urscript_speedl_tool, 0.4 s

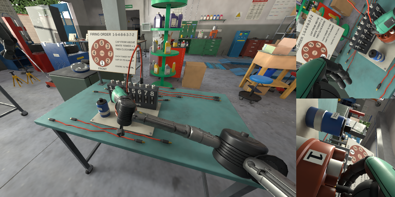R -107 286 442, 31 35 88, -92 -13 38, 7, tips 9 37 123, 25 58 125, 8 60 126, -10 42 56, -22 42 51. L -386 51 269, -26 96 13, -53 -3 -85, 24, tips 15 -27 124, 24 -66 125, 6 -66 125, -10 -40 66, -22 -39 59. Base. Head 0 22. Camera 1232, 0 57 82, 100 0 0

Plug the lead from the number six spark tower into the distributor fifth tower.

speedl(in_tool([0.000, 0.000, 0.000, 0.00, 0.00, 0.00]), a=5) # right
rq_move(230) # right
set_thumb([-0.022, -0.076, 0.034]) # right
set_index([0.010, 0.046, 0.018]) # right
set_middle([0.006, 0.049, 0.024]) # right
set_ring([0.000, 0.000, 0.000]) # right
set_little([0.000, 0.000, 0.000]) # right
speedl(in_tool([0.000, 0.000, 0.000, 0.00, 0.00, 0.00]), a=5) # left
rq_move(191) # left
set_thumb([0.000, 0.000, 0.000]) # left
set_index([0.000, 0.000, 0.000]) # left
set_middle([0.000, 0.000, 0.000]) # left
set_ring([0.000, 0.000, 0.000]) # left
set_little([0.000, 0.000, 0.000]) # left
set_base([0.000, 0.000, 0.000])
set_head([0.00, 0.00])
